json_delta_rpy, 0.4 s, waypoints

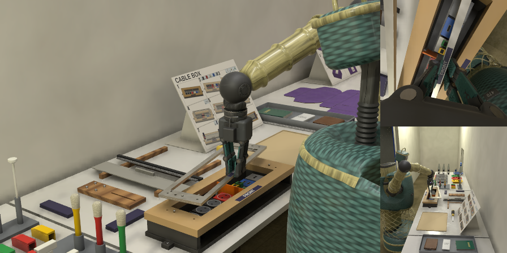R 456 10 120, 0 -1 -100, -91 -41 0, 14. Base. Camera -621 964 698, 77 -57 -30, -60 -80 -2

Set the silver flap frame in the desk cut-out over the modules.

{"arm": {"position": {"x": -42.0, "y": 14.0, "z": -10.0}, "rotation": {"roll": 0.2, "pitch": 0.1, "yaw": -8.3}, "grip": 0.00}, "base": {"forward": 0.5, "left": 0.0, "turn_left": 0.0}}
